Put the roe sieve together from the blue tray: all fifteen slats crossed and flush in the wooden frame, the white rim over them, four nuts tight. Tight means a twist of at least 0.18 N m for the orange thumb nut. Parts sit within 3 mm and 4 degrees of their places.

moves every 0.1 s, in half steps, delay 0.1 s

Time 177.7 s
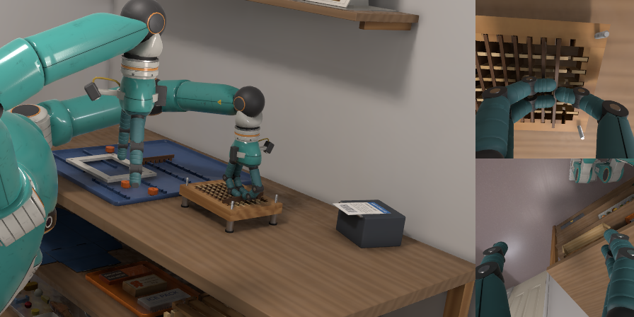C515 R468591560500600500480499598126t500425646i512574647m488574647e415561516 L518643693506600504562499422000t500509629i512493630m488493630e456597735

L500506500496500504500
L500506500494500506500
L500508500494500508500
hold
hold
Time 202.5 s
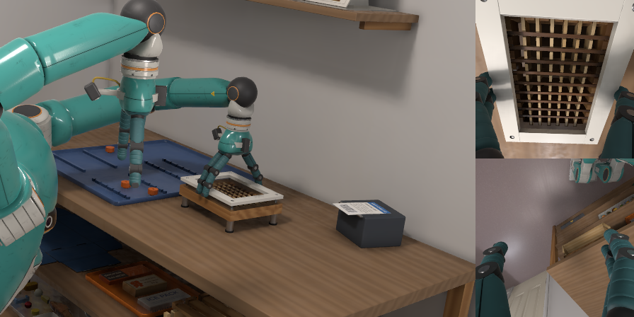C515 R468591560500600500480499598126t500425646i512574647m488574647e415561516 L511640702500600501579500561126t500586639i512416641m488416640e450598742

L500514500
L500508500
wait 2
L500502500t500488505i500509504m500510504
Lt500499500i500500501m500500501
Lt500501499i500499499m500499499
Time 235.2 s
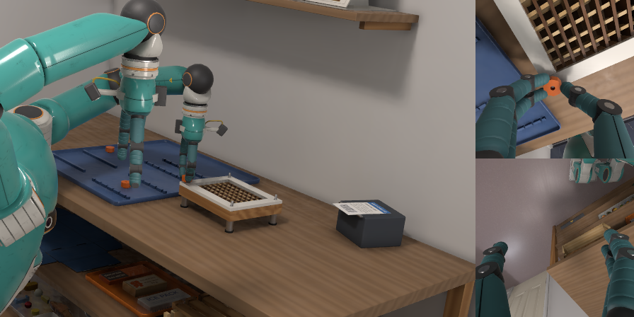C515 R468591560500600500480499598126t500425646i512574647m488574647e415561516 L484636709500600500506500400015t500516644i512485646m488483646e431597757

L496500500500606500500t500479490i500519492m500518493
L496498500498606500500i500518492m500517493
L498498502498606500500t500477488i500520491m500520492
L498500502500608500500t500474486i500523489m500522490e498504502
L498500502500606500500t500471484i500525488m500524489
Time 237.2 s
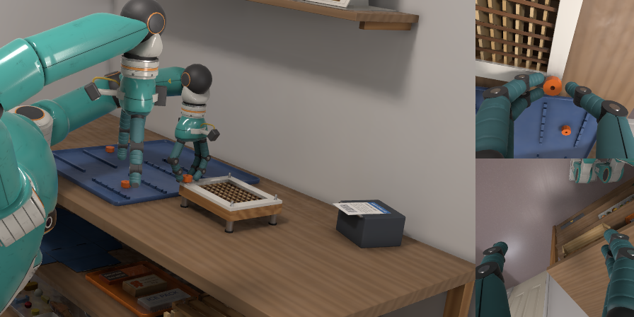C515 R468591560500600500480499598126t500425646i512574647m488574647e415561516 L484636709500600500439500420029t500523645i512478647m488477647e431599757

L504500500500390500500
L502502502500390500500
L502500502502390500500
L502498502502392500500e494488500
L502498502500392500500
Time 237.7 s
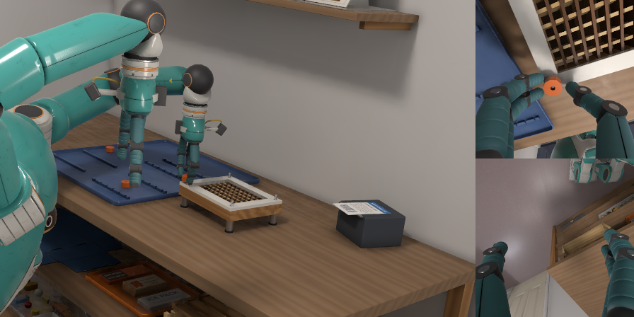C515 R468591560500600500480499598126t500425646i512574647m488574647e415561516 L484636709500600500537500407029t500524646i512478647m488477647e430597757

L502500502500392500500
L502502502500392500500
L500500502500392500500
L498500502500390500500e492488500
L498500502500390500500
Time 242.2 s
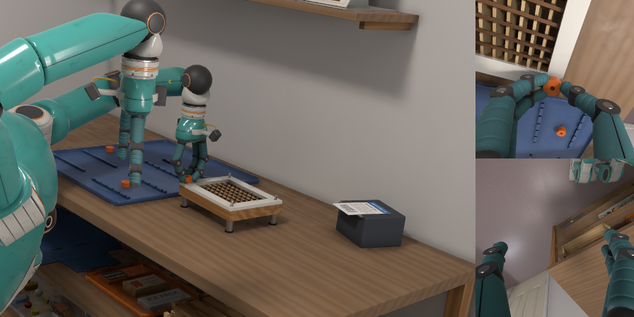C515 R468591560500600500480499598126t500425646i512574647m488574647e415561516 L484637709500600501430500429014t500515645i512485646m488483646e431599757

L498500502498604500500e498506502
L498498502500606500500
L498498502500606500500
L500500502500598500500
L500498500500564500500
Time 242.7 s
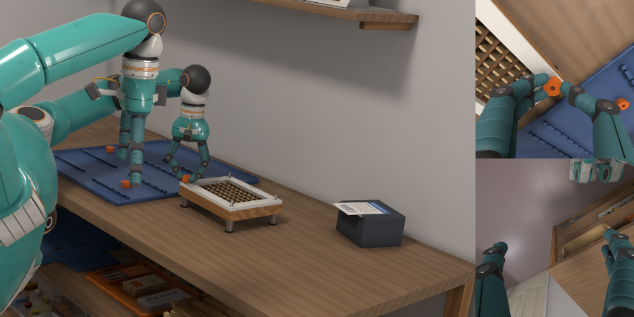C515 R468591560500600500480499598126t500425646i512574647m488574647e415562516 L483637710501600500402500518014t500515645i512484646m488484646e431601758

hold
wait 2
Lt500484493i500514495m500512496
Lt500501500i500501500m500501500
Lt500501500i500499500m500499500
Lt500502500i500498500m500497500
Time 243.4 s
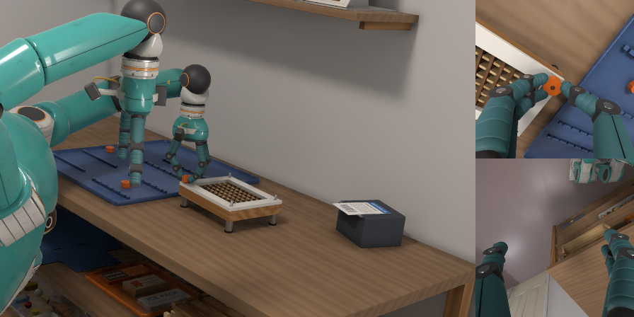C515 R468591560500600500480499598126t500425646i512574647m488574647e415561516 L483637710501600500406500535015t500516645i512483647m488484646e431602758

Lt500503500i500497500m500496500
Lt500507500i500493500m500493500
Lt500508500m500492500
Lt500505500m500494500
Lm500498500
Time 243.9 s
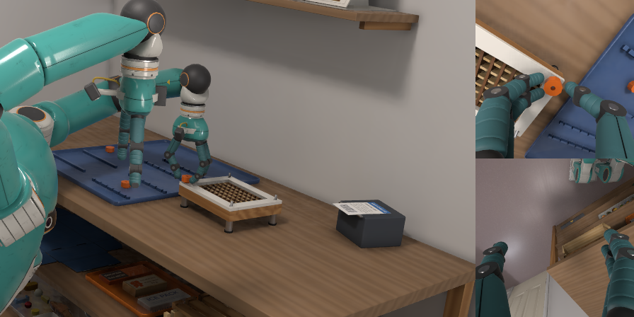C515 R468591560500600500480499598126t500425646i512574647m488574647e415561516 L483636709501600500407500536030t500524645i512477647m488477646e431602758

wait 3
L500498502
L500494502e496490500
L500482500
L500466500
L492466502500494500500
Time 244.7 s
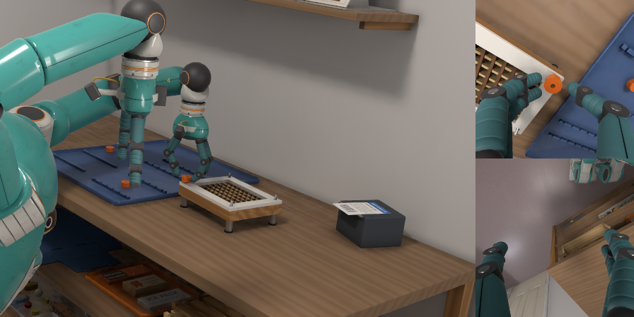C515 R468591560500600500480499598126t500425646i512574647m488574647e415561516 L483635710501600500407500536034t500526645i512475647m488475646e431601758

L479476511500482502500
L457492523500462500500
L436510534500442500500
L422524543500430500500
L418526545500426500500
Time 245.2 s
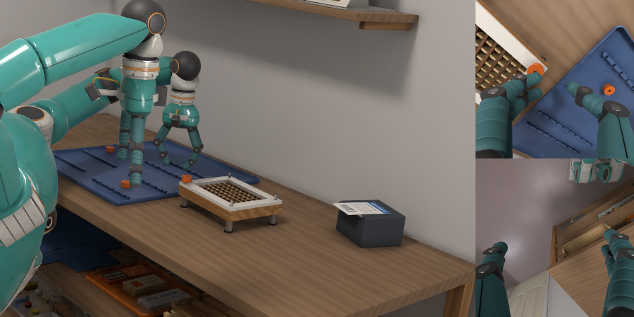C515 R468591560499600501480499598126t500425646i512574647m488574647e415561516 L474631714500600500400500509034t500526645i512475647m488475646e422598761

L418526543500426502500
L418526543500426502500
L424524540500428500500
L432522536500434500500
L448522529500450500500
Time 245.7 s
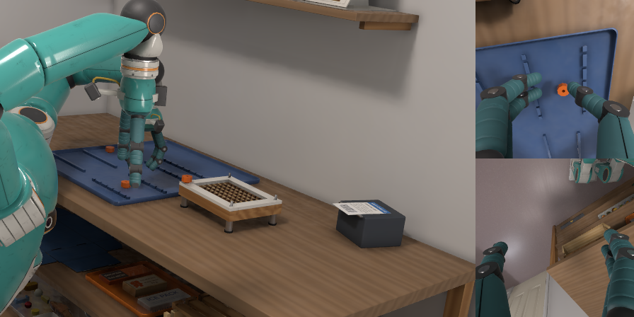C515 R468591560500600501480499598126t500425646i512574647m488574647e415562516 L452638726500600501418501443034t500526645i512475647m488475646e390593766

L469524518498472500500
L486520507498490502500
L494510502500498502500
hold
hold
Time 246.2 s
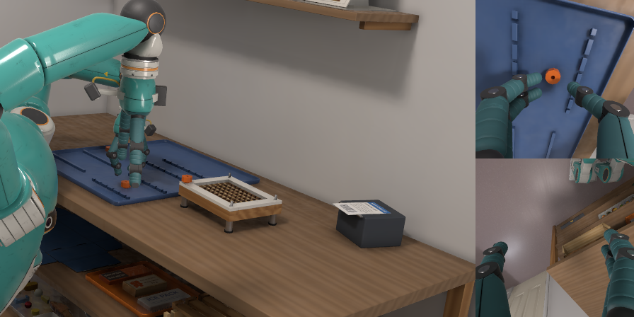C515 R468591560500600501480499598126t500425646i512574647m488574647e415562516 L444643730500600500435500424034t500526645i512475647m488475646e377589763

hold
L502502500500486500500
L504506500500470500500
L504508500500462500500
L504508500500458500500
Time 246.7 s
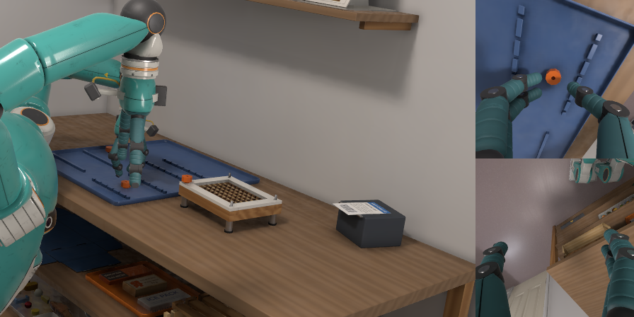C515 R468591560500600500480499598126t500425646i512574647m488574647e415561516 L444644730500600500447500415034t500526645i512475647m488475646e378589763

L502510498500456500500e504506504
L502510498500458500500
L502512500502464500500
L502516500502472500500t500496500i500505500m500504500
L502522500500484500500t500495500i500506500
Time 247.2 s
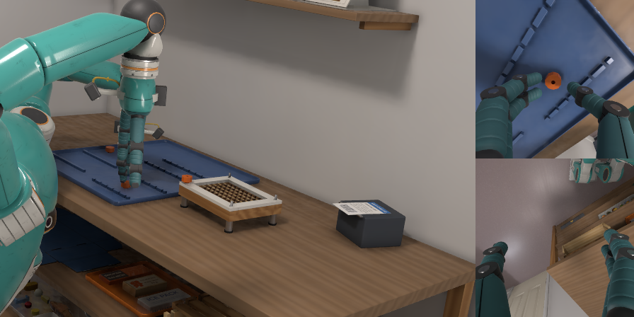C515 R468591560500600500480499598126t500425646i512574647m488574647e415561516 L445647730499600500482500402034t500526645i512475647m488475646e379590764

L500526500t500495500i500506500m500504500
L500518500t500495500i500506499m500504500
Lt500495500i500506500m500504500
Lt500495500i500505500m500504500
Lt500501500i500505500m500500501
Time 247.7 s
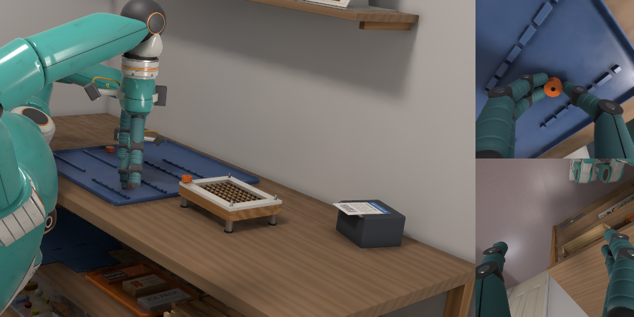C515 R468591560500600500480499598126t500425646i512574647m488574647e415561516 L445651730499600500486500401019t500518646i512483647m488480647e379590764

Lt500494498i500505498m500504499
Lt500481491i500513494m500514494
Lt500475488i500517492m500518492
Lt500478489i500515493m500518493
L500496500t500478489i500515494m500521492
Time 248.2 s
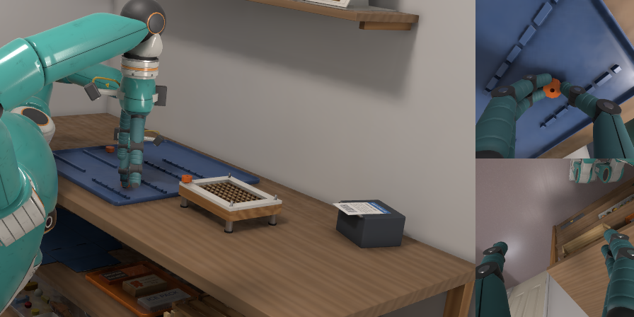C515 R468591560500600500480499598126t500425646i512574647m488574647e415561516 L445651730499600500486500401013t500515644i512488645m488481646e379590764

L500480500
L502464500500498500500t500478489m500522491
L508462500500484500500t500477489i500515494m500523491
L518470501500466500500t500477488
L530480502500446500500t500476488i500516493m500524490
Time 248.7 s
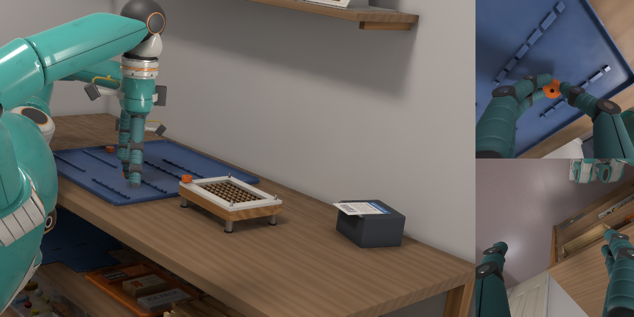C515 R468591560500600500480499598126t500425646i512574647m488574647e415561516 L446644730500600500495500400013t500514644i512488645m488481646e380590764

L540486504500430500500t500476487i500517492
L544488503500424500500t500474486i500518492m500526489
L544488501500422500500t500472484i500520490m500528487
L544486501502420500500
L544486503502422500500
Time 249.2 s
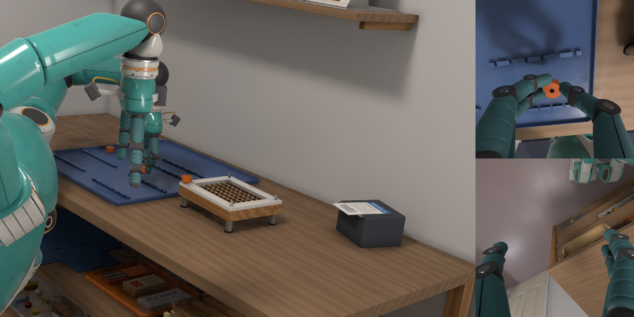C515 R468591560500600500480499598126t500425646i512574647m488574647e415561516 L458640731500600500558500419012t500514644i512489645m488481646e392593766

L546488503500422500500e548510499
L544488503500422500500
L544486501502420500500
L544488501502422500500
L544488503500422500500
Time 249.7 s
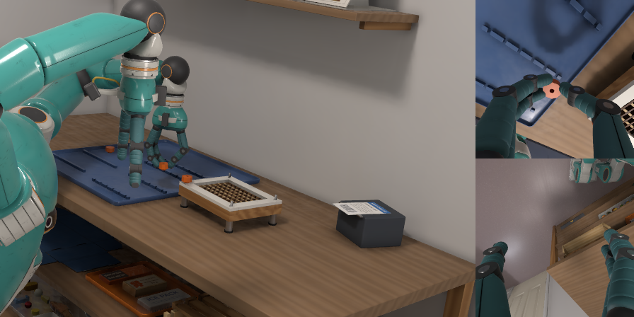C515 R468591560500600500480500598126t500425646i512574647m488574647e415561516 L470636732499600500598501480012t500514644i512489645m488481646e405597766

L544488503500420498500
L544488501502420500500
L542488502502422500500
L540488504500422500500e533496488
L538490502500422500500e533492486
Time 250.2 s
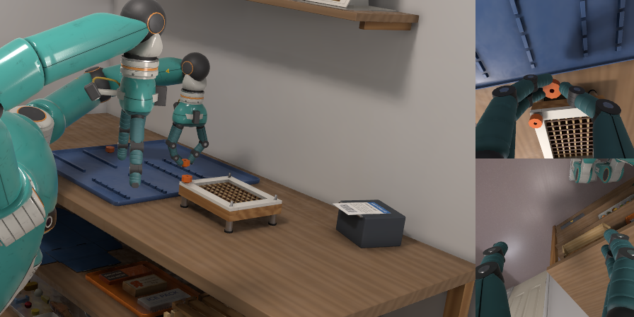C515 R468591560500600500480499598126t500425646i512574647m488574647e415561516 L482633732500600500585500552012t500514644i512489645m488481646e417599763

L538490502502424498500
L538492502502424498500
L544494503500424500500
L550494503500424500500
L550496501500422500500e537482476
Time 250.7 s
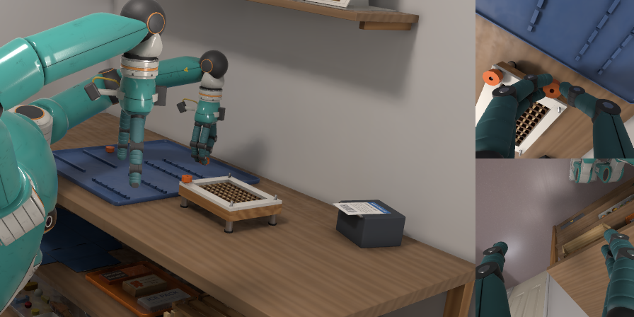C515 R468591560500600500480500598126t500425646i512574647m488574647e415561516 L493630733500600500529500596012t500514644i512489645m488481646e427598759

L546496503502420500500e531478476
L544496503502422498500
L544500503502422498500
L544500501500422500500
L540498502500426500500e527486474
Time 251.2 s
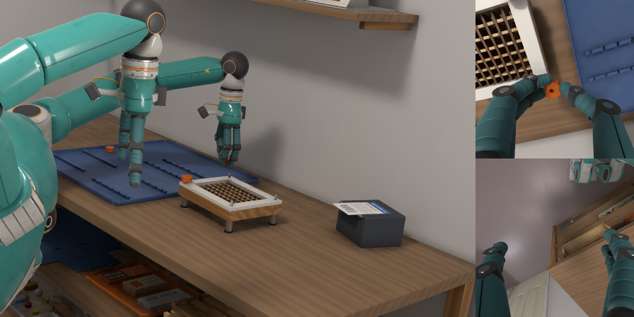C515 R468591560500600500480500598126t500425646i512574647m488574647e415561516 L506630734500600500456500590012t500514644i512489645m488481646e437595753

L530502502502444498500e519482481
L520502503502462498500
L512504501500480500500
hold
hold
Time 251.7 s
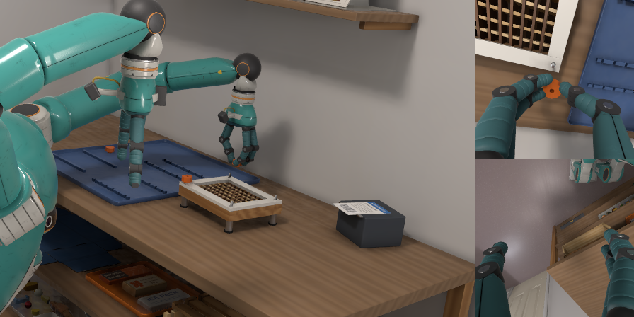C515 R468591560500600500480499598126t500425646i512574647m488574647e415561516 L513630734500600500425500566012t500514644i512489645m488481646e442593748

hold
L489502489500488498500i500519491m500529486
L479506477500474500500
L479508477500474500500
L485510483500480500500
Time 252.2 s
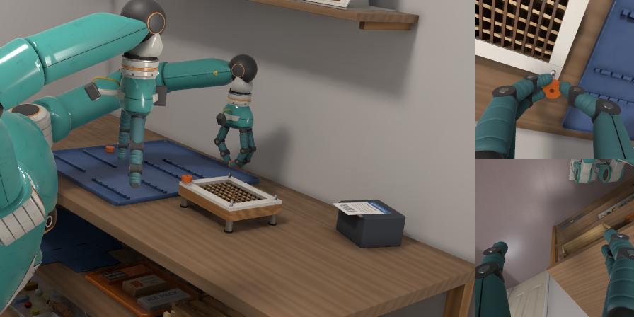C515 R468591560500600500480499598126t500425646i512574647m488574647e415561516 L510631731500600500418500557012t500514644i512489645m488481646e440593749

L491514490
L498518496
L500518500
L500516500
L500518502
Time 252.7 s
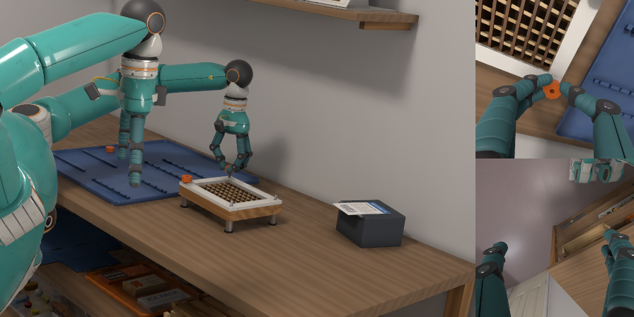C515 R468591560500600501480499598126t500425646i512574647m488574647e415561516 L508634729501600500414501552012t500514644i512489645m488481646e439594751

hold
hold
L502504502
L502492504
L504484508
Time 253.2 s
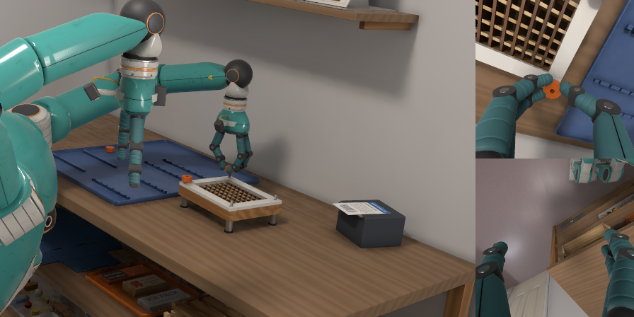C515 R468591560500600500480499598126t500425646i512574647m488574647e415561516 L508634729501600500414500552012t500514644i512489645m488481646e439594751

L507480512
L511484517500500500500
L513490521
hold
L502500504i500518492
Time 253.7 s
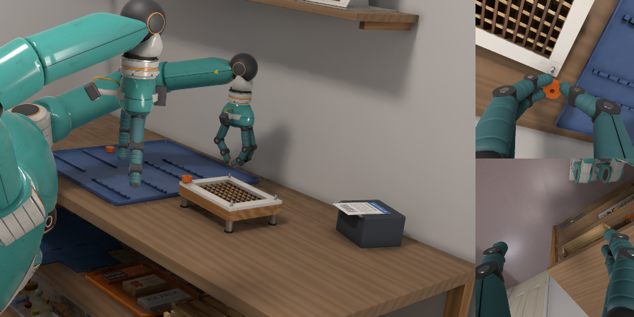C515 R468591560500600500480499598126t500425646i512574647m488574647e415561516 L511630733500600500414500551012t500514644i512489645m488481646e441593749

hold
hold
L493504488
L487508477500502500500
L489510479500504500500
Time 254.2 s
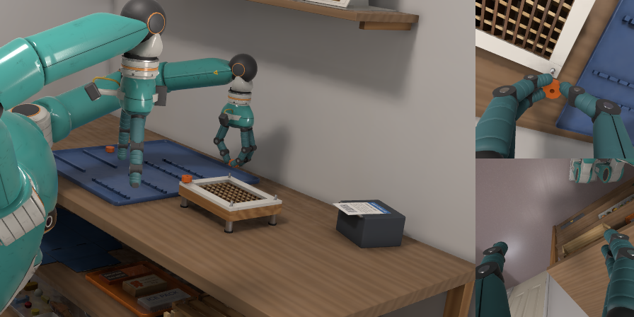C515 R468591560500600500480499598126t500425646i512574647m488574647e415561516 L510631732500600500414500552012t500514644i512489645m488481646e440593749

L493512486
L496514494
L498516498
L500516500
L500516500
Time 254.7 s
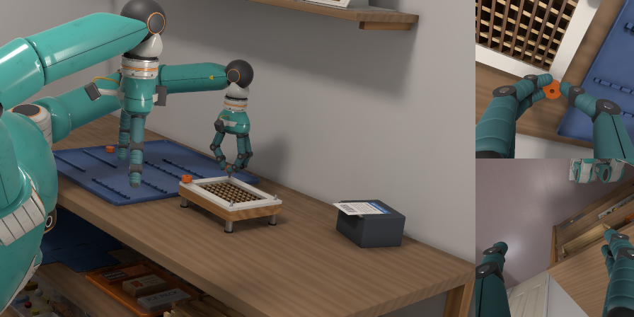C515 R468591560500600500480499598126t500425646i512574647m488574647e415561516 L508634729500600500415500553012t500514644i512489645m488481646e439595751

hold
hold
L500502504500546500500
L500500506500592500500
L500500506500608502500e498502500
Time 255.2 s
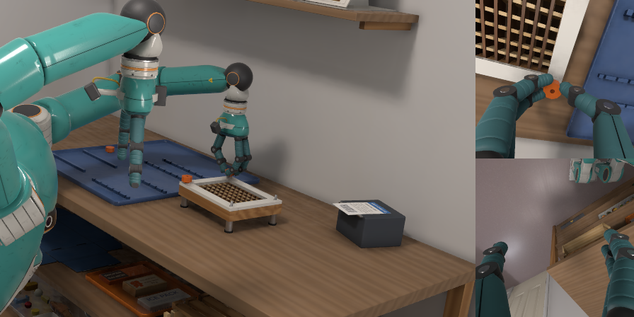C515 R468591560500600501480499598126t500425646i512574647m488574647e415561516 L508636729501600500430501571012t500514644i512490645m488481646e439596751

L502500506500610502500
L502500506500610500500
L504500506500612500500
L504500504500610500500
L506500504500608500500
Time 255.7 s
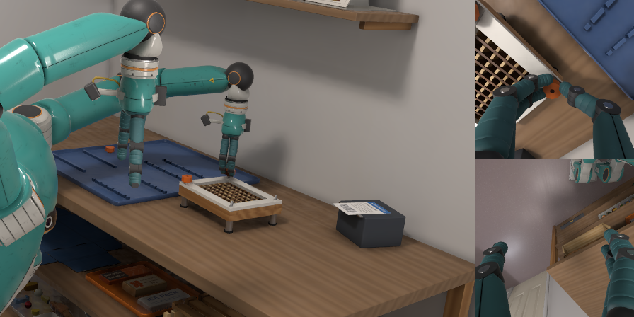C515 R468591560500600500480499598126t500425646i512574647m488574647e415561516 L509636731500600499526501597012t500514644i512490645m488481646e439597751

L506500502502610500500e504496496
L506502500502610500500
L506500500500610500500
L506500498500610500500
L506500496500610498500
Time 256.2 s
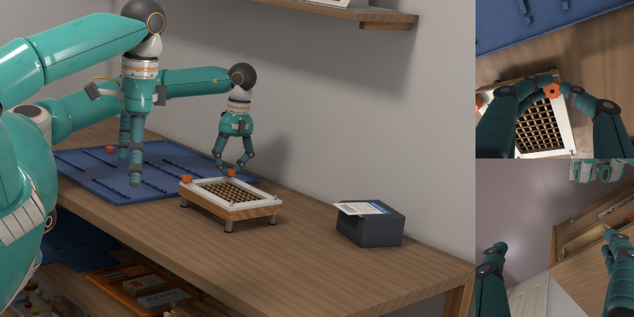C515 R468591560500600500480499598126t500425646i512574647m488574647e415561516 L510636731499600500596501527012t500514644i512490645m488481646e441597750

L504500496500612498500
L504500494500610500500
L504500494500610500500
L502500492498610500500
L500500492498610500500
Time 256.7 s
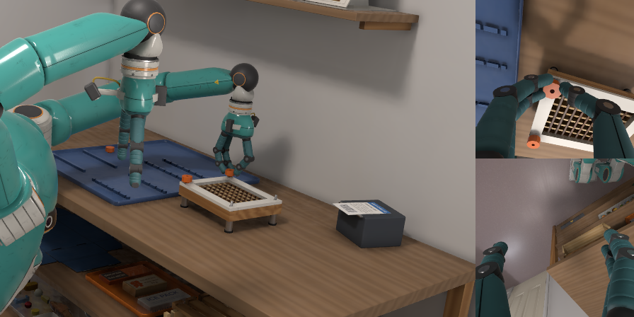C515 R468591560500600500480499598126t500425646i512574647m488574647e415561516 L511636730499600500572500431012t500514644i512490645m488481646e442599749

L498500492500610500500e500498500
L498500492500610498500e496494502
L496500494498610500500
L494500494498610500500
L494500496498610500500
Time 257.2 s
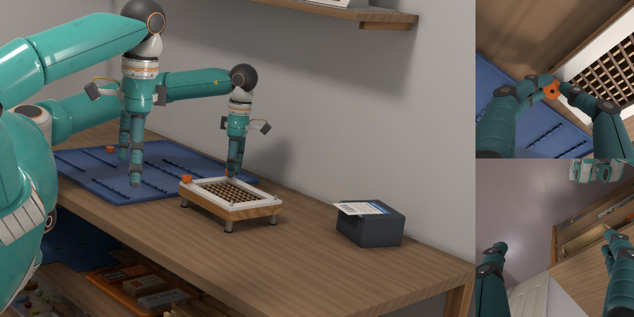C515 R468591560500600500480499598126t500425646i512574647m488574647e415561516 L511636729500600500477500403012t500514644i512490645m488481646e443599749

L494500496498610500500
L492500498500610500500i500516493m500529486
L492500500500608500500t500478489i500513494m500523490
L494500500498610502500t500492497i500504498m500508497
L494500502498602502500t500501500i500499500m500499500
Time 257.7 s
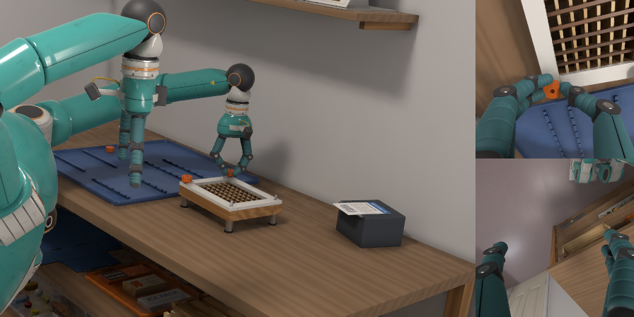C515 R468591560500600500480499598126t500425646i512574647m488574647e415561516 L509636728501600501405501470012t500514644i512489645m488481646e442601751

L496500504500562500500t500502500i500498500m500498500
L498500504500512500500t500503500i500498500m500497500
L500500504500456502500t500504500i500497500m500497500
L502500504500414502500t500506500i500491500m500496500e500482496
L502500504502396500500t500505501i500489501e494476498
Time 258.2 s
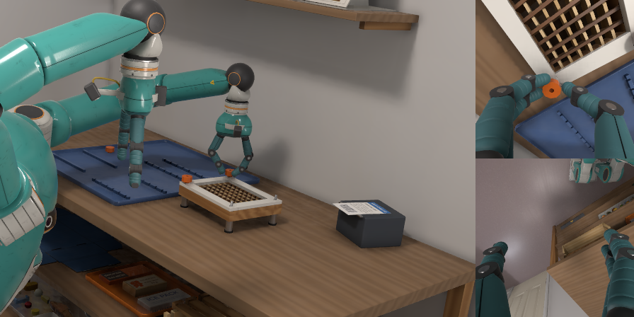C515 R468591560500600501480499598126t500425646i512574647m488574647e415561516 L509636729500600500401500485021t500519645i512485645m488477646e441601751

L502498502502390500500i500489501m500500501
L502498498500392500500t500502501i500495501m500502501
L504500498500392498500i500500501m500502500
L504500500500394498500i500502500e496490500
L502500502500394500500
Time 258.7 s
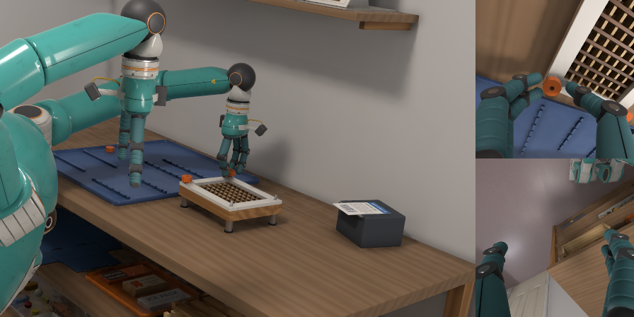C515 R468591560500600500480499598126t500425646i512574647m488574647e415561516 L510636729500600500460500408030t500524646i512475647m488476647e441598750

L502500502500392500500
L502502500500394500500
L504500500500392500500
L502500502500394500500
L502500502502394500500
